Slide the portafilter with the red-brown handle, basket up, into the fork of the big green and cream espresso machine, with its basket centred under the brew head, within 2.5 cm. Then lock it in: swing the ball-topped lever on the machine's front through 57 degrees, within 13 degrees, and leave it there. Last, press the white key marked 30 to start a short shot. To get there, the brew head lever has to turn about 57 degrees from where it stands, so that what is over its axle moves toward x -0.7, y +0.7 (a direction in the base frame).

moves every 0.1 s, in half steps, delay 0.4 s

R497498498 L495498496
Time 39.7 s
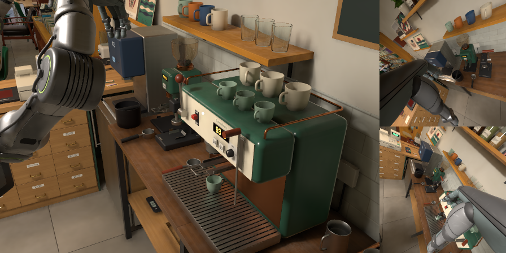C527 R444559495500600500532500595114t518487647i525624648m505625649r485625645l467623622e448557405 L376552627500600500468500405114t518513647i525376648m505376649r485375645l467377622e319562574

hold
Ri501500500r500488501l500497501
Ri502500500m502500500r500451492l502474508
R494498498i503500500r502431465l507437495
Rm502500500r503444438l509430461
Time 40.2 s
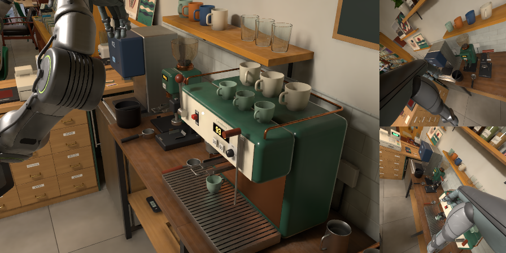C527 R444559495500600500532500595114t518487647i525624648m505625649r485625645l467623622e448557405 L376552627500600500468500405114t518513647i525376648m505376649r485375645l467377622e319562574

Rr503476447l506457446
Rl501490460
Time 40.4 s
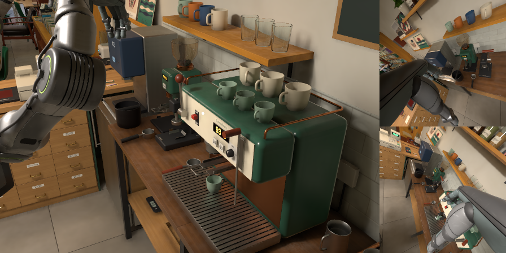C527 R444559495500600500532500595114t518487647i526624649m505625649r485615646l467619624e449557405 L376552627500600500468500405114t518513647i525376648m505376649r485375645l467377622e319562574

Rl500501485
Ri500499500r500500498l500502493
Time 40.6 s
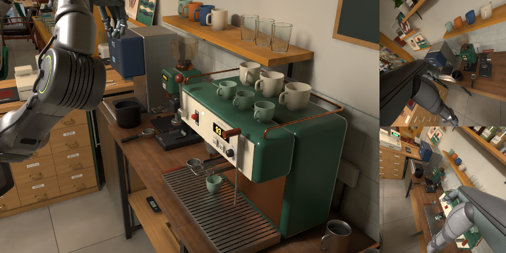C527 R444559495500600500532500595114t518487647i528624649m507625649r486559620l471571625e449557405 L376552627500600500468500405114t518513647i525376648m505376649r485375645l467377622e319562574

R499506504500498497500t500503501i500494501m500496500
R504522515498496496500t500507501i500491501m500493500
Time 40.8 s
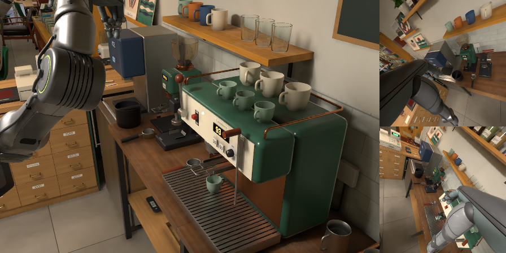C527 R444559495500600500532500595114t518487647i528624648m507625649r488548583l475544582e448557405 L376552627500600500468500405114t518513647i525376648m505376649r485375645l467377622e319562574

R510544533498492493500t500510501i500490500m500490500
R516568549496488492500t500510500i500490500m500490500
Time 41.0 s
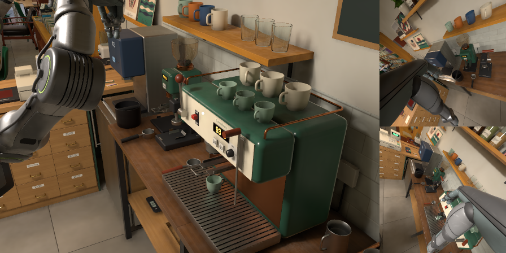C527 R444559495500600500532500595114t518487647i528624649m507625649r488548580l474546574e448557405 L376552627500600500468500405114t518513647i525376648m505376649r485375645l467377622e319562574

R522586564496484489500t500510500i500490500m500490500
R523598572494482488500t500510500i500490500m500490500
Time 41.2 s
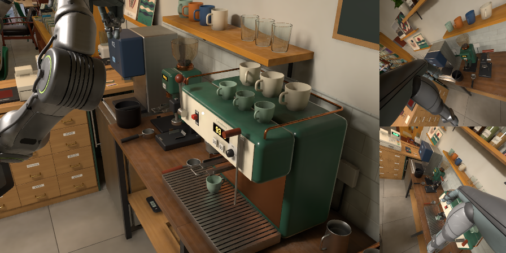C527 R444560496500600500531500595114t518489647i528619649m507622649r488548579l474547571e449557405 L376552627500600500468500405114t518513647i525376648m505376649r485375645l467377622e319562574

R523600572494482488500t500511500i500490500m500489500
R520594567495482486500t500511500i500490500m500489500
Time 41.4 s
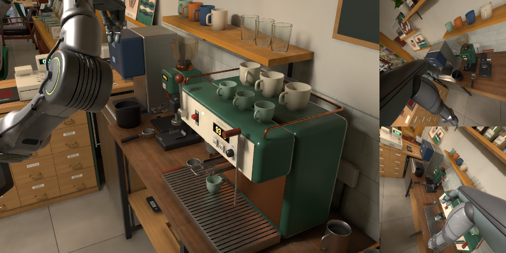C527 R445564499502600499529501596100t518496648i528612649m507615649r488548579l474547571e451559406 L376551626500600500468500405114t518513647i525376648m505376649r485375645l467377622e319562574

R516586562497484488500t500510500i500489500m500489500
R514578558497486488500t500510500i500489500m500490500e552556567
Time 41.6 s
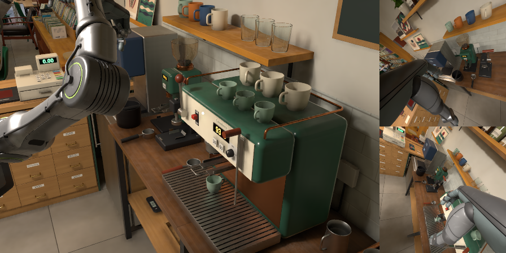C527 R448571504505600497524501597087t518503648i528605649m507609649r488548579l474547571e458563411 L376552627500600500468500405114t518513647i525376648m505376649r485375645l467377622e319562574

R515574554496488489500t500510500i500490500m500490500e538552553
R514574551497486490500t500509500i500495500m500495500e527538538
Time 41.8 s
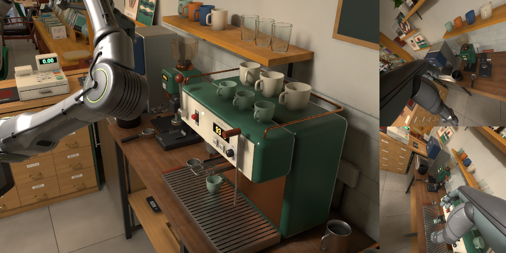C527 R451580510509600495519503598073t518510648i528599649m507602649r488548579l474547571e466568418 L376552627500600500468500405114t518513647i525376648m505376649r485375645l467377622e319562574

R515580554497486490500t500503500i500497500m500495500
R518586559498484489500t500503500m500496500
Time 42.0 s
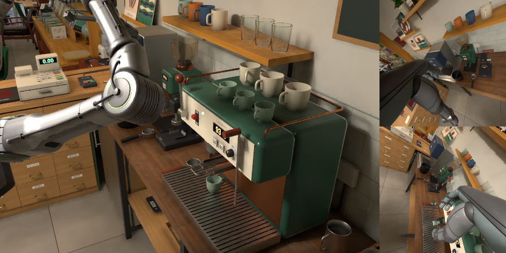C527 R453588516512599495515503599059t518516648i528591649m507594649r488548579l474547571e473576426 L376552627500600500468500405114t518513647i525376648m505376649r485375645l467377622e319562574

R522596567498484489500t500503499i500497499m500498499 L497500498
R525604574500484487500t500501500i500499500m501500500
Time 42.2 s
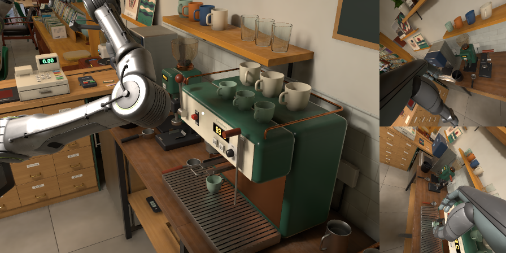C527 R454594520516599494511504599046t518522648i528585649m507588649r488548579l474547571e476579430 L376552627500600500468500405114t518513647i525376648m505376649r485375645l467377622e319562574

R524608575498482486500m501500500
R522610574499482484500t500506499i500497500m500497500r500500498l501500499
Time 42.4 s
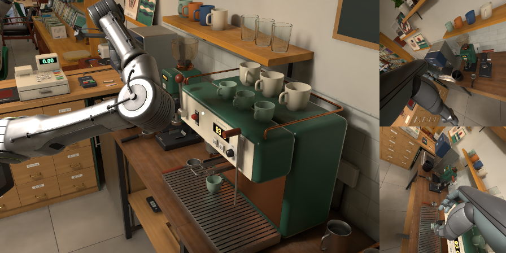C527 R456601525518598494507505600042t518525648i528584649m507586649r488548579l474547571e479583434 L375551626500600500468500405114t518513647i525376648m505376649r485375645l467377622e319562574

R522610571501482486500t500502500i500501500m500498500r500500499l501500500
R520610570501484486500i500501500
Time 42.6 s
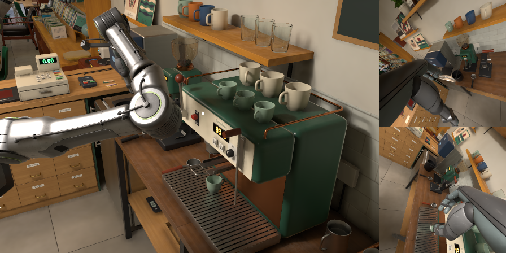C527 R458609531522597494502506600038t518527648i528582649m507584649r488548579l474547571e483591441 L376552627500600500468500405114t518513647i525376648m505376649r485375645l467377622e319562574

R521612568501484486500r500500501
R522614571501484486500
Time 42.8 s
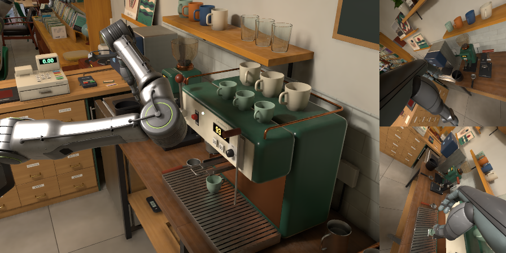C527 R461619538526597495497506600039t518526648i528583649m508585649r488548579l474547571e487602450 L376552627500600500468500405114t518513647i525376648m505376649r485375645l467377622e319562574

R523614572501484486500
R523614572501484486500
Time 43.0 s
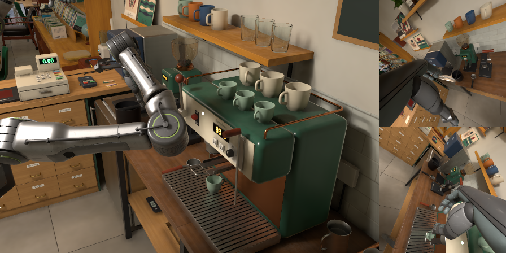C527 R463628544529595496493506600035t518529648i528582649m508583649r488548578l475547570e489614457 L376552627500600500468500405114t518513647i525376648m505376649r485375645l467377622e319562574

R522614571501486486500
R521614568501486486500
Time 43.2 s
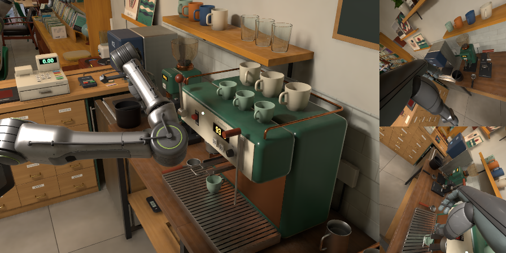C527 R465637550533594498488507599036t518528648i528583649m508583649r488548578l475547571e489626464 L376552627500600500468500405114t518513647i525376648m505376649r485375645l467377622e319562574

R521614568499486484500
R523614570499486484500
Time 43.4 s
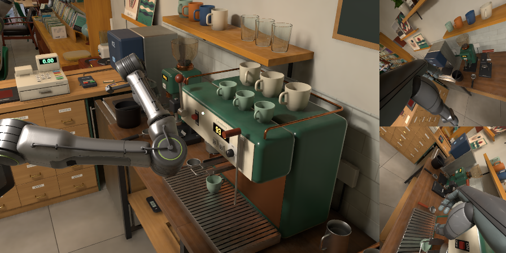C527 R468647557537593499484507598036t518528648i528583649m508583649r488548579l475547571e487638470 L376552627500600500468500405114t518513647i525376648m505376649r485375645l467377622e319562574

R523616570499488484500
R524616571499488484500
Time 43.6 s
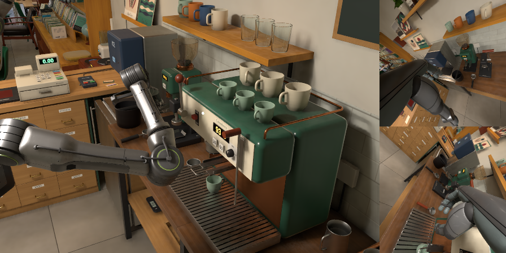C527 R470657563540592501480508598036t518528648i528583649m508583649r488548579l475547571e484650475 L376552627500600500468500405114t518513647i525376648m505376649r485375645l467377622e319562574

R524616571499488484500
R524614571498488483500
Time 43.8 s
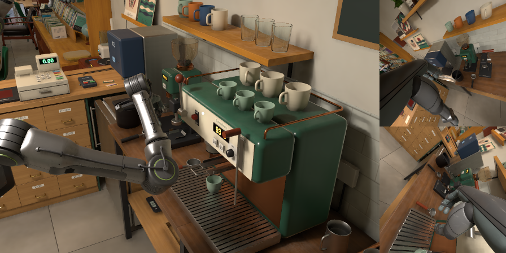C527 R472667569543590502476509597036t518528648i528583649m508583649r488548579l475547571e479662479 L376552627500600500468500405114t518513647i525376648m505376649r485375645l467377622e319562574

R524614571499488482500
R524616571499490482500
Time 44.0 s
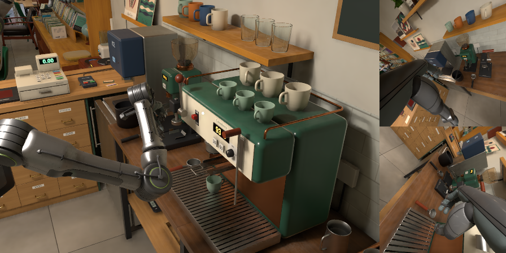C527 R475676575547588503474510596036t518528648i528583649m508583649r488548579l475547571e473672483 L376552627500600500468500405114t518513647i525376648m505376649r485375645l467377622e319562574

R524616571499490482500
R523614572499490482500
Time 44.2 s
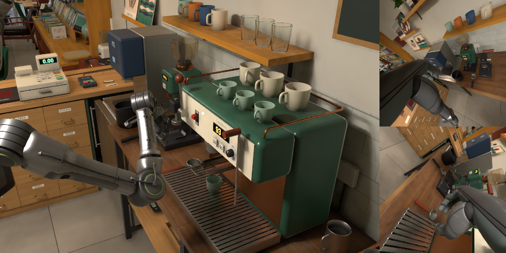C527 R477686581550586505471512595037t518528648i528583649m508583649r488548579l475547571e467680486 L376552627500600500468500405114t518513647i525376648m505376649r485375645l467377622e319562574

R521608568498490483500
R520600563498490483500
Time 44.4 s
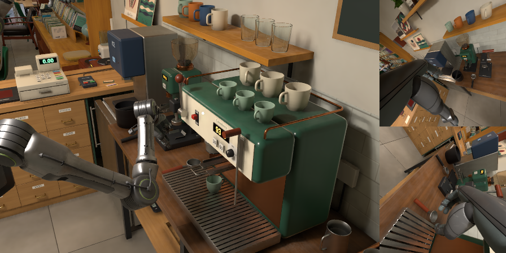C527 R479696588554584505468514594037t518528648i528583649m508583649r488548579l475547571e460687490 L376552627500600500468500405114t518513647i525376648m505376649r485375645l467377622e319562574

R516584552499490484500
R513566540500492487500
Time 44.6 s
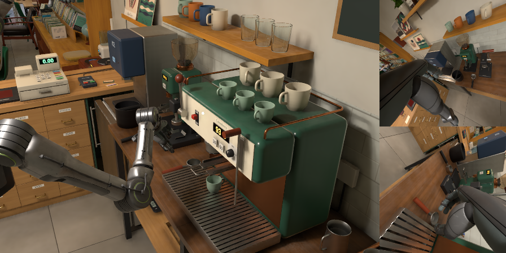C527 R482706594558581506467517593037t518528648i528583649m508583649r488548579l475547571e454692493 L376552627500600500468500405114t518513647i525376648m505376649r485375645l467377622e319562574

R509540524
R504518511
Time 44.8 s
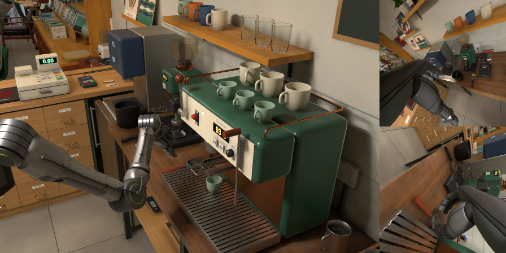C527 R484715600561579507465519592037t518528648i528583649m508583649r488548579l475547571e449696497 L376552627500600500468500405114t518513647i525376648m505376649r485375645l467377622e319562574

hold
hold
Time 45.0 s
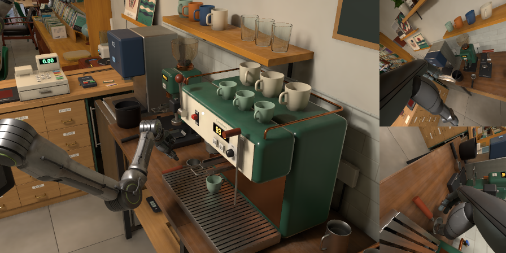C527 R485722604564576508464521591037t518528648i528583649m508583649r488548579l475547571e444698500 L376552627500600500468500405114t518513647i525376648m505376649r485375645l467377622e319562574

hold
hold
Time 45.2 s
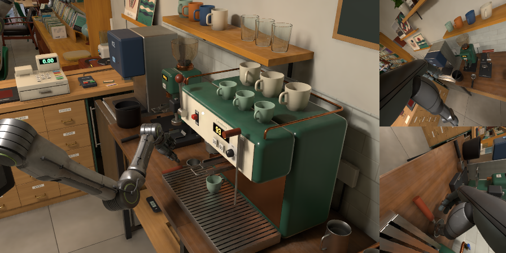C527 R486726607566575508463522590037t518528648i528583649m508583649r488548579l475547571e442699501 L376552627500600500468500405114t518513647i525376648m505376649r485375645l467377622e319562574

hold
hold
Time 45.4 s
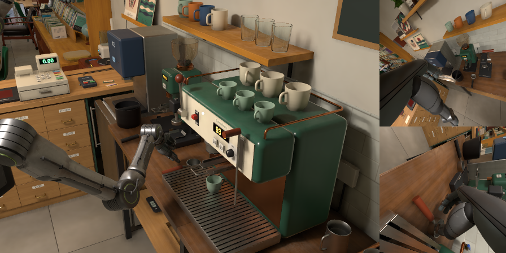C527 R486726607566575509463522590037t518528648i528583649m508583649r488548579l475547571e442699502 L376552627500600500468500405114t518513647i525376648m505376649r485375645l467377622e319562574

R497494498
R497492498
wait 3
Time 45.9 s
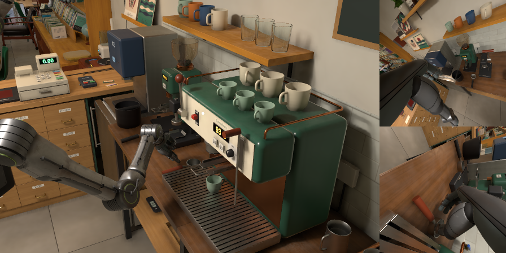C527 R486726607566575509463522590037t518528648i528583649m508583649r488548579l475547571e442699502 L376552627500600500468500405114t518513647i525376648m505376649r485375645l467377622e319562574

R498498499
R509510502
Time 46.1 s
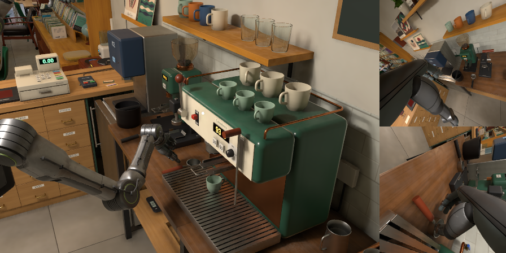C527 R486726607566575509463522590037t518528648i528583649m508583649r488548579l475547571e442699502 L376552627500600500468500405114t518513647i525376648m505376649r485375645l467377622e319562574

R521522506
R528538509498498499500
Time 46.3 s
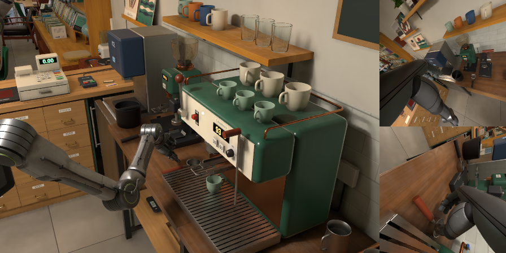C527 R486726607566575509463522590037t518528648i528583649m508583649r488548579l475547571e442699501 L376552627500600500468500405114t518513647i525376648m505376649r485375645l467377622e319562574

R530548507
R522550504
R512546501
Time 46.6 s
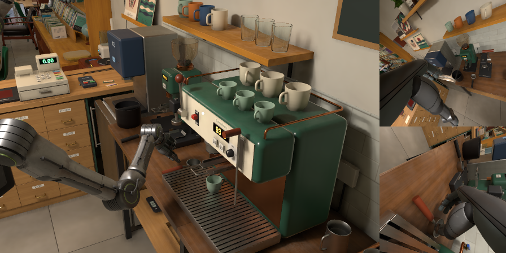C527 R487726607566575509463522590037t518528648i528583649m508583649r488548579l475547571e442699502 L376552627500600500468500405114t518513647i525376648m505376649r485375645l467377622e319562574

R503528500
hold
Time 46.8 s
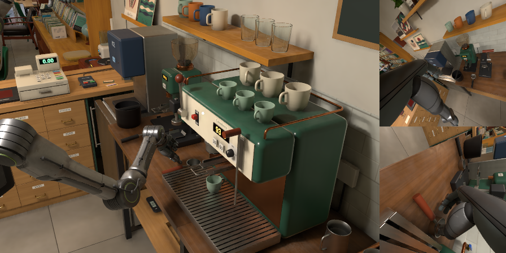C527 R489729608566575509463522590037t518528648i528583649m508583649r488548579l475547571e442698502 L376552627500600500468500405114t518513647i525376648m505376649r485375645l467377622e319562574

hold
Rt500502500i500498500m500499500
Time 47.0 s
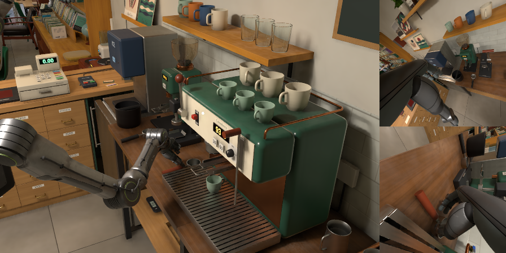C527 R492734608566575509462523590037t518528648i528583649m508583649r488548579l475547571e442698503 L376552627500600500468500405114t518513647i525376648m505376649r485375645l467377622e319562574

Rt500505500i500495500m500495500
Rt500505500i500495500
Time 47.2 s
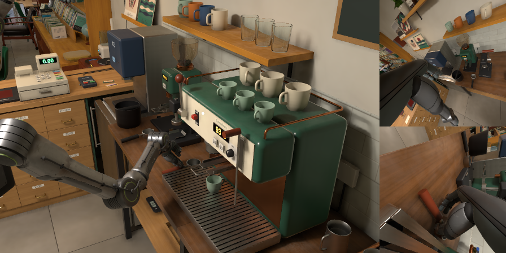C527 R493737609566575509462523590037t518528648i528583649m508583649r488548579l475547571e442698503 L376552627500600500468500405114t518513647i525376648m505376649r485375645l467377622e319562574

Rt500505500i500494500m500495500
Rt500504500i500494500m500495500
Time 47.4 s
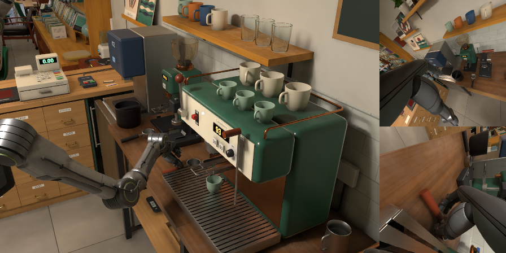C527 R493738609566575509462523590037t518528648i528583649m508583649r488548579l475547571e442698503 L376552627500600500468500405114t518513647i525376648m505376649r485375645l467377622e319562574

Rt500504500i500494500m500495500
Rt500504500i500499500m500495500
